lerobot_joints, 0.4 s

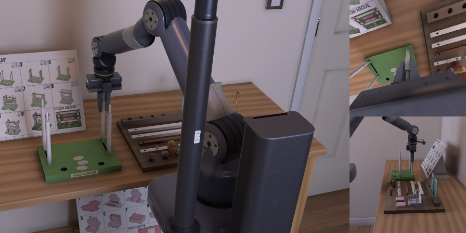R joints -20 52 66 1 62 19, 578 196 160, -1 1 -100, 2 -100 -1, 13. Torso joints 567. Base. Camera -956 584 1021, 80 -34 -49, -35 -93 8
{"j1.pos": -20.4, "j2.pos": 52.4, "j3.pos": 65.6, "j4.pos": 0.9, "j5.pos": 62.0, "j6.pos": 19.1, "grip.pos": 12, "t1.pos": 567.5, "forward.pos": 0.0, "left.pos": 0.0, "turn_left.pos": 0.0}

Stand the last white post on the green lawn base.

{"j1.pos": -20.6, "j2.pos": 52.4, "j3.pos": 65.6, "j4.pos": 0.3, "j5.pos": 61.9, "j6.pos": 19.6, "grip.pos": 27, "t1.pos": 567.4, "forward.pos": 0.2, "left.pos": -0.1, "turn_left.pos": 0.0}
